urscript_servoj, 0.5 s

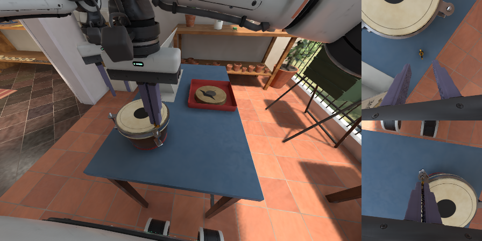R joints 115 -7 -85 77 -66 97 -94, 367 110 175, 0 0 -100, 0 100 0, 3. L joints 127 40 -124 76 -61 89 69, 529 304 145, 0 0 -100, -66 75 0, 45. Torso joints 214. Base. Head 8 46. Camera 150 11 404, 69 10 -72, 14 -99 0
servoj([2.0002, -0.1160, -1.4838, 1.3370, -1.1599, 1.6953, -1.6435]) # right
rq_move(249) # right
servoj([2.2180, 0.6950, -2.1728, 1.3286, -1.0645, 1.5537, 1.1984]) # left
rq_move(165) # left
set_torso([0.214])
set_base([0.000, 0.000, 0.0000])
set_head([0.1400, 0.8035])

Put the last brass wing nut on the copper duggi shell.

rq_move(255) # right
servoj([2.0544, 0.7508, -2.1661, 1.4350, -1.1833, 1.3848, 1.2620]) # left
set_base([0.000, 0.000, -0.0004])
